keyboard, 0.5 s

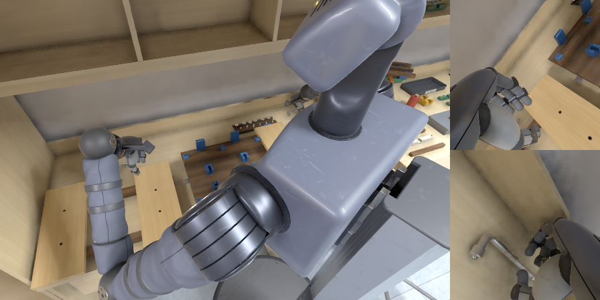R 404 854 1121, 33 94 11, -31 0 95, 11, tips 17 29 107, 18 65 108, 6 43 74, -10 40 66, -22 39 60. L -258 594 501, 0 100 0, -4 0 -100, 31, tips 15 -24 125, 21 -70 125, 4 -70 125, -12 -70 122, -27 -72 109. Base. Camera 1624, 0 72 69, 100 -1 0

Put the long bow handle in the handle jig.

R> a1 f12 L> x1
